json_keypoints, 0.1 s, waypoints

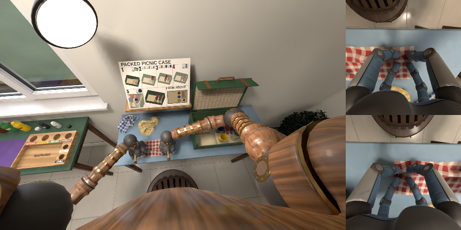R 384 -4 27, 0 0 -100, 72 70 0, 32, tips 0 -26 179, 26 0 179, 0 26 179, -26 0 179. L 390 226 25, 0 0 -100, -69 72 0, 32, tips 0 26 179, 26 0 179, 0 -26 179, -26 0 179. Base. Camera 104 -8 1006, 53 -7 -84, -13 -99 0
{"right": {"points": [384.9, -4.3, 146.6, 365.8, -21.9, 26.6, 403.1, 14.2, 26.6], "thumb": [0.0, -25.7, 178.7], "index": [25.6, -0.3, 178.6], "middle": [-0.3, 25.9, 178.7], "ring": [-26.0, 0.2, 179.0]}, "left": {"points": [390.4, 225.4, 144.9, 371.9, 244.5, 25.0, 408.0, 206.7, 24.8], "thumb": [0.0, 25.7, 178.9], "index": [26.2, 0.1, 178.9], "middle": [-0.1, -26.2, 179.0], "ring": [-26.2, -0.2, 178.7]}, "base": [0.0, 0.0, 0.000]}

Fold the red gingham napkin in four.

{"right": {"points": [383.3, -4.2, 166.6, 364.4, -23.2, 46.4, 404.4, 15.5, 46.8], "thumb": [0.0, -28.2, 178.7], "index": [28.0, -0.3, 178.6], "middle": [-0.3, 28.2, 178.7], "ring": [-27.0, 0.2, 179.0]}, "left": {"points": [390.1, 227.5, 152.9, 371.8, 246.9, 32.9, 408.6, 208.4, 32.9], "thumb": [0.0, 26.6, 178.9], "index": [27.2, 0.1, 178.9], "middle": [-0.1, -27.2, 179.1], "ring": [-27.1, -0.2, 178.7]}, "base": [-0.3, 0.3, 0.001]}
